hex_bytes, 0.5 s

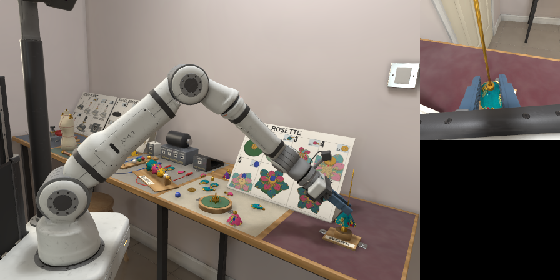R 414 374 801, 80 55 -26, -32 1 -95, 27. Base. Camera 475, 1 23 97, 100 -5 0

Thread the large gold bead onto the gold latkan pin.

7387995A782E7FE7E2B2E800800800
